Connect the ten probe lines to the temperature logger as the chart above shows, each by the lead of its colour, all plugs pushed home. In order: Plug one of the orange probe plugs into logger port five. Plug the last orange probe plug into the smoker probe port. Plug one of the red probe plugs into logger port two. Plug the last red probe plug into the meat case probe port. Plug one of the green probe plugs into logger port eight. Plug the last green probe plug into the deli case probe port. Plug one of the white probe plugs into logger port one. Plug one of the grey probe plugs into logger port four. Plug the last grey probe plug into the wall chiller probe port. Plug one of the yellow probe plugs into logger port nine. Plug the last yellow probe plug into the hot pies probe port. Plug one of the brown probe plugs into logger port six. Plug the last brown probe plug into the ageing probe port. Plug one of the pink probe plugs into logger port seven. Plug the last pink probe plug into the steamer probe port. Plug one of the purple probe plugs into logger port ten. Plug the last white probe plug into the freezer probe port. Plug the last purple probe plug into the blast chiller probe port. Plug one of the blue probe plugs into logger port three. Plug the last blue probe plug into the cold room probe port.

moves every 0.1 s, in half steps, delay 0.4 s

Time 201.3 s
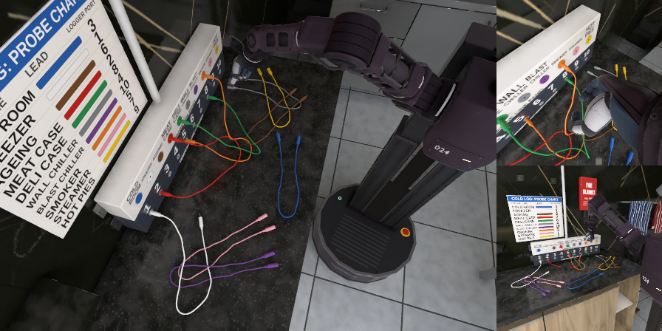C560 R479675423452578460497544590013t514522590i514557591m505537562r492534556l482533550e546602376

B456481515
B460483514
B466486511
B470487510
R503498496 B475489508
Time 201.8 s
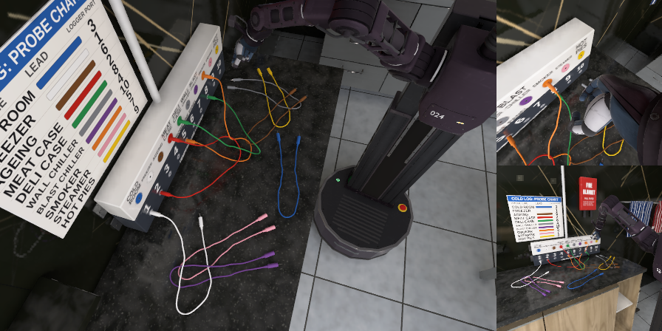C560 R481675442455578457491544589013t514522590i514557591m505537562r492534556l482533550e551602399

B480492507
B485494505
B491496503
hold
hold
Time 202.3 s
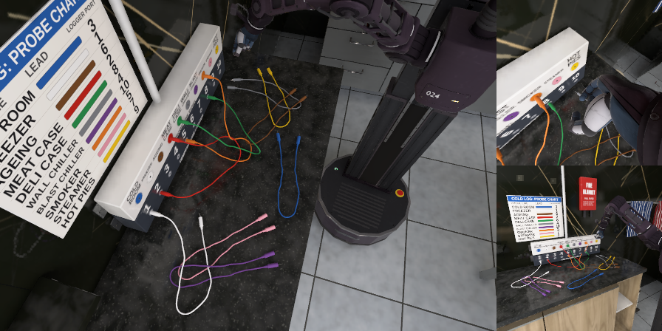C560 R482675454456578455487544589013t514522590i514557591m505537562r492534556l482533550e553602414

hold
hold
hold
hold
R522506521502502500500
